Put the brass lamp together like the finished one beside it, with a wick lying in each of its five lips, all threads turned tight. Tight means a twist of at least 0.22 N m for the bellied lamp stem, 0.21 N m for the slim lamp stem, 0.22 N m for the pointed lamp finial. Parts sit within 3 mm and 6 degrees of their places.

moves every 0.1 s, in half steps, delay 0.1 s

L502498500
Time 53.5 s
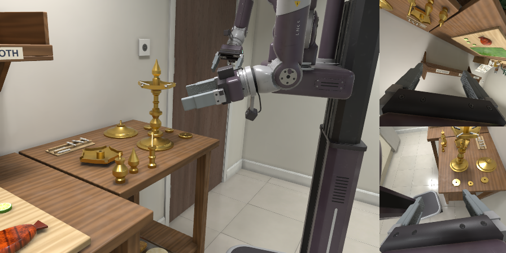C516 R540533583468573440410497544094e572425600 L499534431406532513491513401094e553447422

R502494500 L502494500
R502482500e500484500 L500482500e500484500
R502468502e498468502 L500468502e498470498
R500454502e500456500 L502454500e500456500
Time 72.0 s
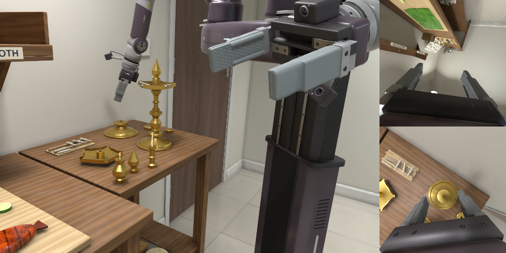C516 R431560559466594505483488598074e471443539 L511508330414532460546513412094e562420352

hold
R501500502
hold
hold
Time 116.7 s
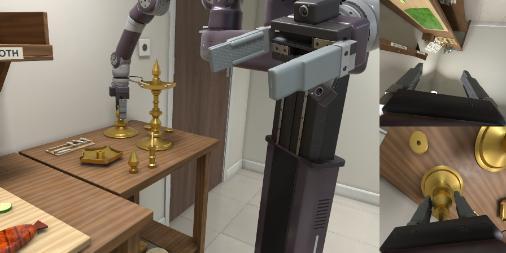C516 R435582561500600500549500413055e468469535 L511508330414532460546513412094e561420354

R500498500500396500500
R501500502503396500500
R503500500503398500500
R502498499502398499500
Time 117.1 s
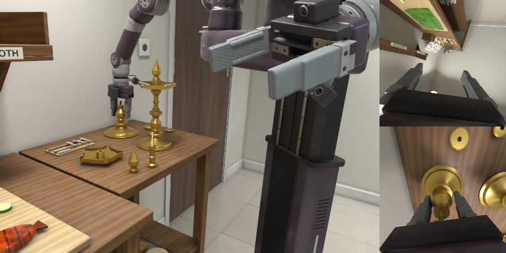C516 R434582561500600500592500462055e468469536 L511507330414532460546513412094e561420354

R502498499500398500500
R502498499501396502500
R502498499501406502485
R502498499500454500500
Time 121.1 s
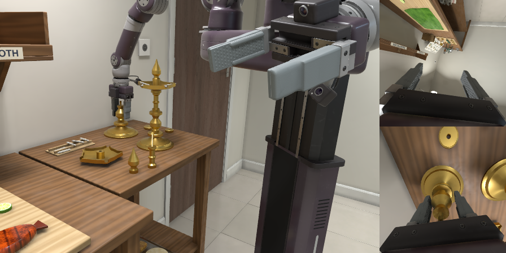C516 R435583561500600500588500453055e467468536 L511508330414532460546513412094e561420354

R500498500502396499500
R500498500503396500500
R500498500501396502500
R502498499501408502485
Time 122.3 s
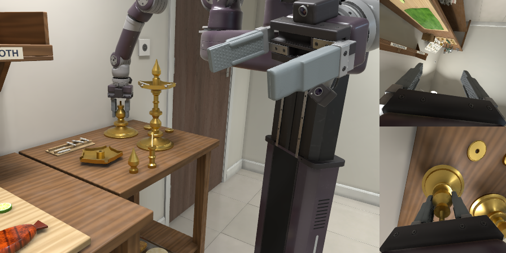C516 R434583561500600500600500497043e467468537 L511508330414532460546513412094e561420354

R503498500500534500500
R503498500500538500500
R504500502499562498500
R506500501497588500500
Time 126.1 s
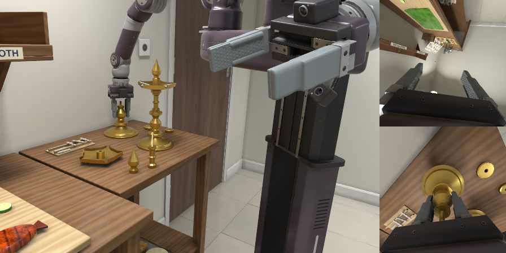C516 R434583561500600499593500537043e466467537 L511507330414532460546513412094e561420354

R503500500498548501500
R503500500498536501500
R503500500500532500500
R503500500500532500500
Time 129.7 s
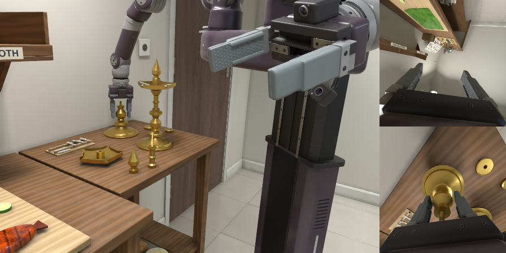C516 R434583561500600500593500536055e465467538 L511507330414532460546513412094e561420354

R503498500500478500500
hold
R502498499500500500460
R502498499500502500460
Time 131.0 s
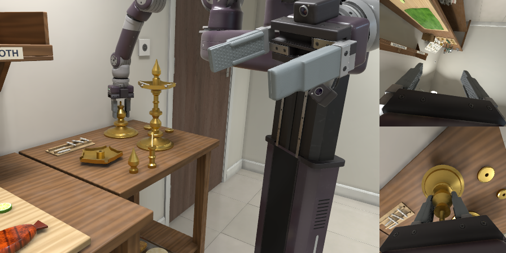C516 R434583561500600500586500551043e465467538 L511508330414532460546513412094e561420354

R501498502500526500500
R501498502500538500500
R501498502500544500500
R503498500498544501500
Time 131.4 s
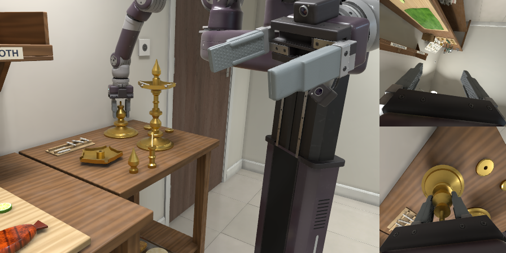C516 R434583561500600500594500534043e465467538 L511508330414532460546513412094e561420354

R503498500498542501500
R503498500498544501500
R503498500500544500500
R503498500500544500500
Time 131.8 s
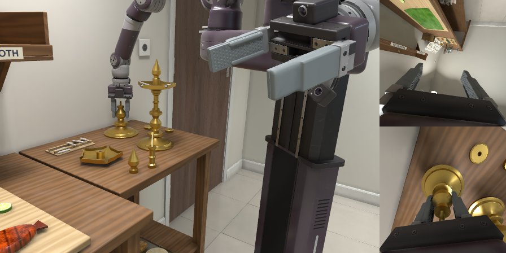C516 R434583561500600500600500503043e465467538 L511508330414532460546513412094e561420354

R503498500500544500500
R504498502500544500500
R504498502498542501500
R506498501498542501500
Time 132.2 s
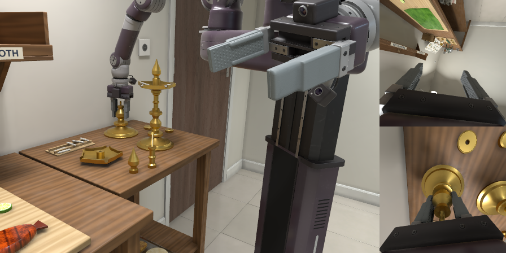C516 R434583561500600500596500472043e465467538 L511508330414532460546513412094e561420354

R506498501500532500500
R506498501500522500500
R506498501500516500500
R506498501500514500500
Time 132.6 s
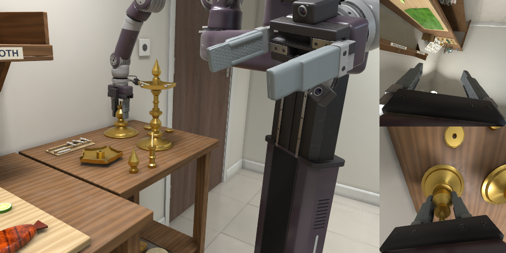C516 R434583561500600500587500451043e465467538 L511508330414532460546513412094e561420354

R506498501500514500500
R506498501500516500500
R506498501500526500500
R506498501500536500500
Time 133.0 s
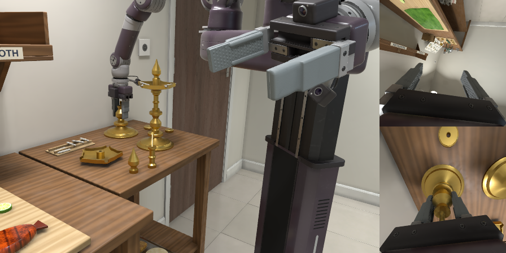C516 R434583561500600500581500442043e465467538 L511508330414532460546513412094e561420354

R506498501500542500500
R507498500500544500500
R507498500500544500500
R507498500500542500500
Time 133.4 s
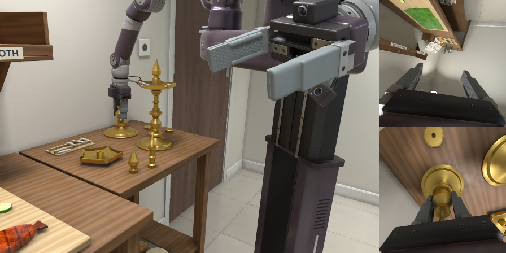C516 R434583561500600500562500421043e465467538 L511508330414532460546513412094e561420354

R503498500500496500500
R503498500500480500500
hold
hold
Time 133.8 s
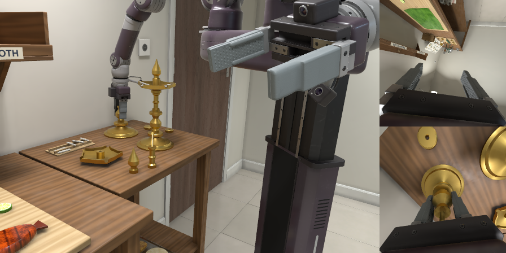C516 R434583561500600500556500417043e465467538 L511508330414532460546513412094e561420354

hold
R503498500500506500500
R503498500500514500500
R503498500500520500500
R503498500500522500500
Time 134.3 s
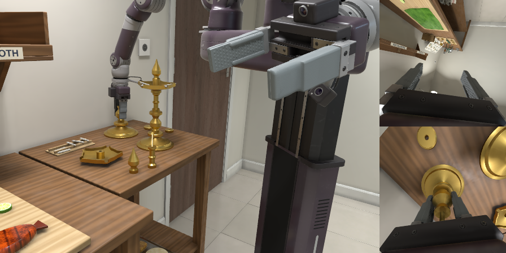C516 R434583561500600500555500416043e465467538 L511508330414532460546513412094e561420354

hold
R502498499500508500500
hold
hold
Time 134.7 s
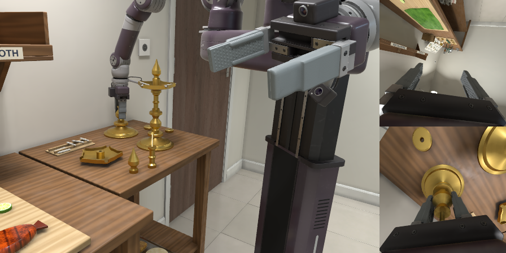C516 R434583561500600500546500411043e465467538 L511508330414532460546513412094e561420354

hold
R502498499500504500517
hold
hold
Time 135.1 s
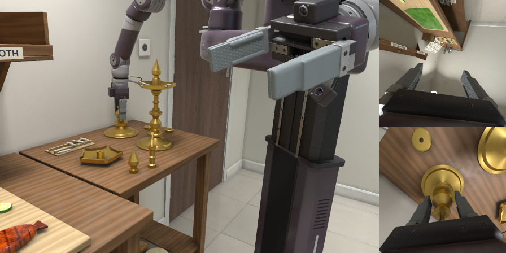C516 R434583561500600500546500411057e465467538 L511507330414532460546513412094e561420354

R503498500
hold
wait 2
R503474500501496502500
R509450506503488500500
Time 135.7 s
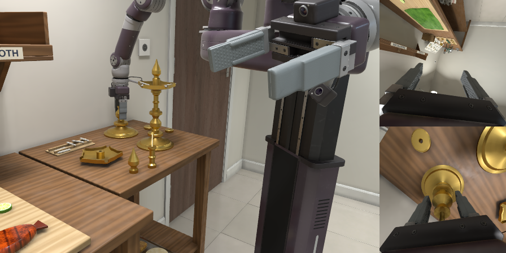C516 R434583561500600500545500410060e465467538 L511508330414532460546513412094e561420354

R525444523507464500500
R543458540513440497500
R556484553516426495500
R561510559518424494509
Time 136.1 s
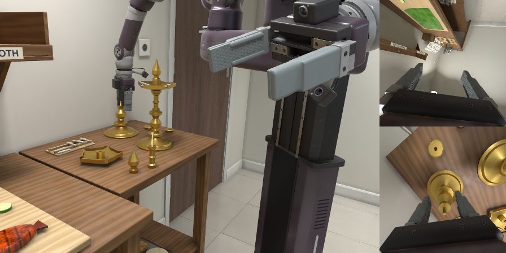C516 R439573566499600505565504424060e468457539 L511508330414532460546513412094e561420354

R562526561517424492500
R559534558517424489500
R557540555519424488500
R550544550519430488500
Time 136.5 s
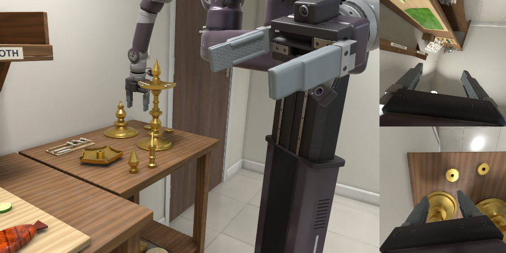C516 R451578578499599515595506470069e474458545 L511507330414532460546513412094e561420354

R537546535513450490500
R521542521508470494500
R508526511505488496500
hold
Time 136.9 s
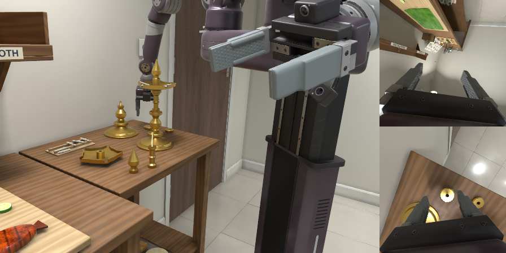C516 R459587585497597522600501508069e479467548 L511507330414532460546513412094e561420354

hold
R502498499
hold
hold
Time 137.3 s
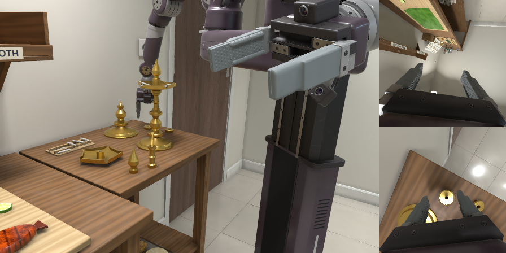C516 R459588585498597524600500509069e479469548 L511507330414532460546513412094e561420354

hold
R504516499500500500496 Le502500489
R509534498
R510544497
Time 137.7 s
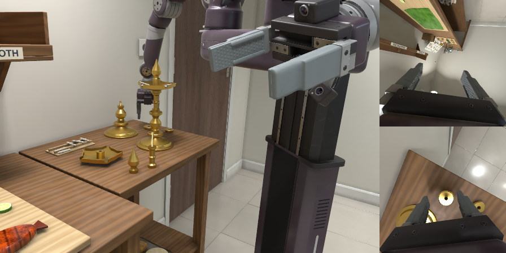C516 R460590585498597523600500509065e479470548 L511507330414532460546513412094e562420354

R509544498
R504536499
R503526500
R502512499
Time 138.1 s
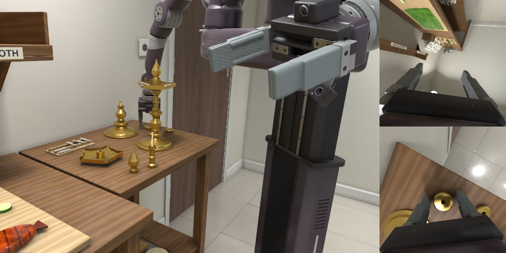C516 R461599585498597523600500509065e480479548 L511507330414532460546513412094e562420353

hold
hold
R500500500500502500460
R500500500500502500460
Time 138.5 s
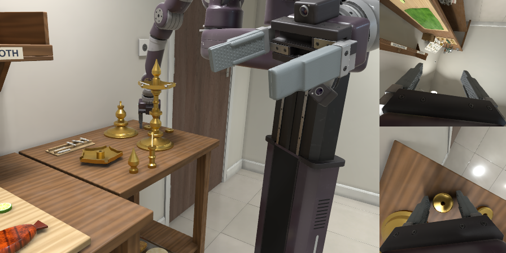C516 R461600585498597524600500509065e481481548 L511507330414532460546513412094e562420353

R500498500501500502460
R500498500501500502490
R500500500498500501490
R500500500498500501490
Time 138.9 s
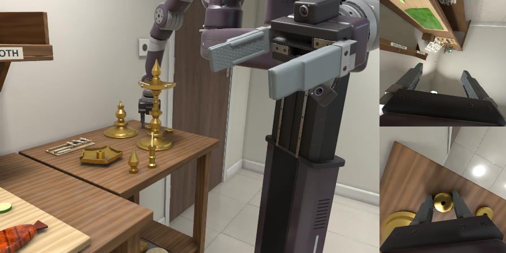C516 R461600585498597524600500509048e481481547 L511507330414532460546513412094e562420353

R500500500500500500500
hold
hold
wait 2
R498468494500496500500 Le503500490
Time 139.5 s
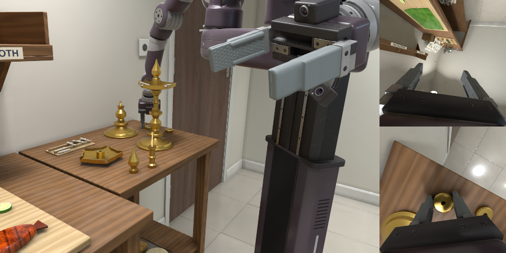C516 R461600585498597523600500509048e480481548 L511507330414532460546513412094e562420353

R493436488500492500500
R482410476498480501500
R475402461497468500500
R469394453499462498500
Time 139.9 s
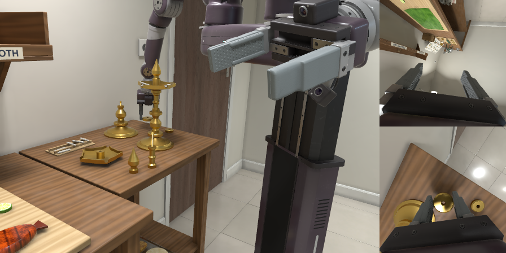C516 R459587582495597523598500519048e480470546 L511508330414532460546513412094e562420351

R467398447499460498500
R462402444498460501500
R457410437498460501500
R449426426500460500500
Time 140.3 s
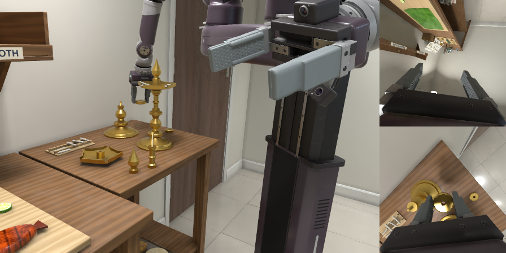C516 R452568573490597521591500542048e477448541 L511508330414532460546513412094e562420352

R445448418500462500500
R451484429500470500500
R464510447500478500500
R481514472
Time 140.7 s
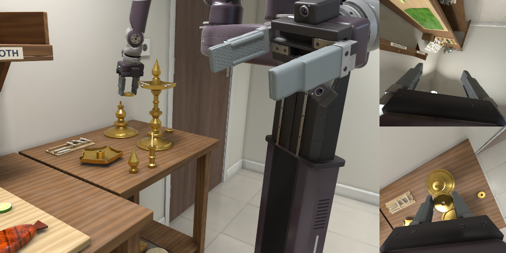C516 R441558559485597519577500564048e472437531 L511508330414532460546513412094e562420352

R493504490
R502500499498498501500
R503498500
hold
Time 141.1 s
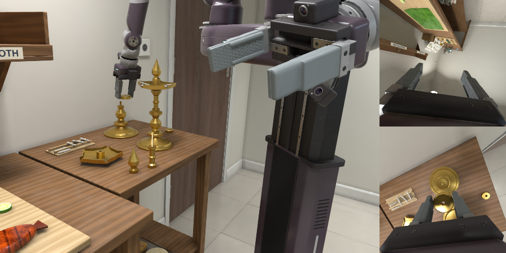C516 R439560555484597517574500568048e470439529 L511507330414532460546513412094e562420352

hold
hold
R491498512 Le503500488
R481498525
R476502531
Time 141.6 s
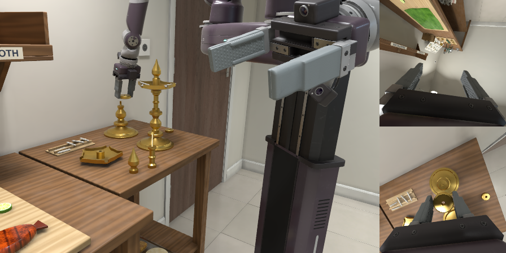C516 R438560556484597517573500568048e470439530 L511507330414532460546513412094e562420351

R476506531
R479506526
R486510518
R493512510
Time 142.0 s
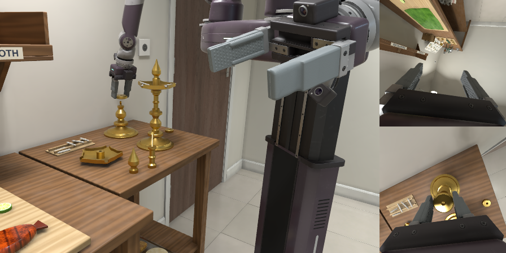C516 R433562562484597517573500568048e464440536 L511508330414532460546513412094e562420350

R498512504
R501512502
R500512500
R500508500
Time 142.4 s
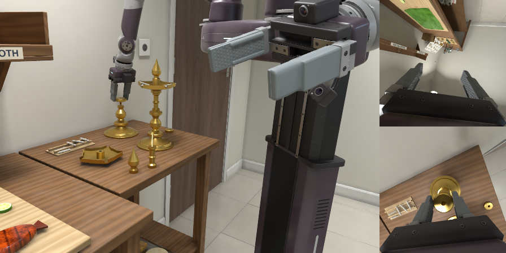C516 R432565563484597517573500568048e463444537 L511508330414532460546513412094e562420350

hold
hold
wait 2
R502502499
R502508499
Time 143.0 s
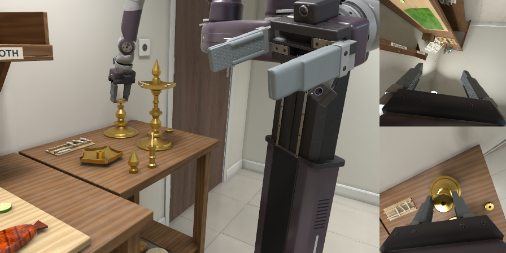C516 R432566563484597517573500568048e463445537 L511507330414532460546513412094e562420350

R502510499
R501508502
R503506500
R502506499
